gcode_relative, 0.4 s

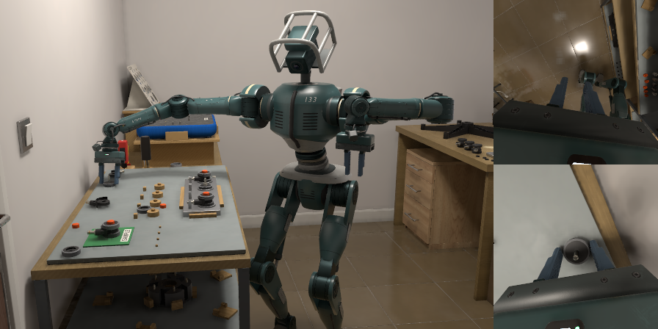R 434 -681 35, 24 9 -97, 35 -94 0, 53. L 360 310 172, -1 -1 -100, 0 -100 1, 31. Base. Camera 1883 786 585, -84 -48 -24, -49 87 -2

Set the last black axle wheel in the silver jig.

T1 G91 G1 X2.4 Y4.0 Z5.3 A0.0 B0.0 C0.0 S38.3
